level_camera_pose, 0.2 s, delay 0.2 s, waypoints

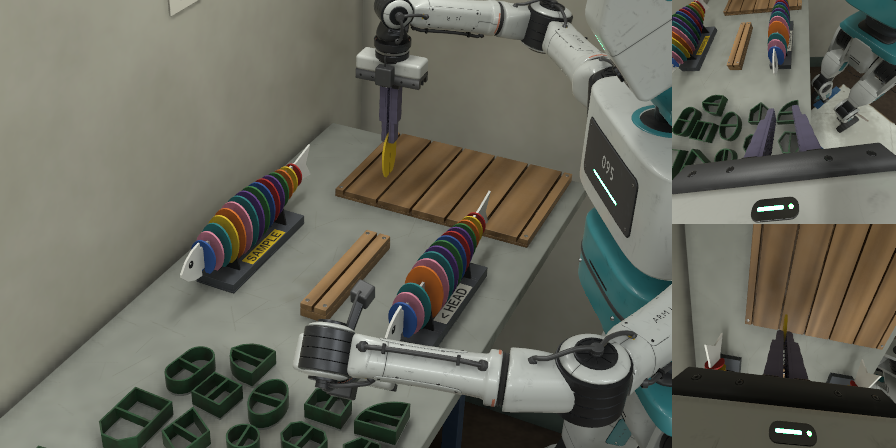R 105 1005 1874, 0 100 0, 91 0 -42, 3. L 45 994 1156, 21 71 67, 95 0 -30, 30. Base. Camera 2007, 0 54 84, 100 0 0
R526751719500600500591500458003 L511749539521571567595500470030 B500500500

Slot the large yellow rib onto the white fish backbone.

R528741692501600500600499495000 L511749539521571568596500471030
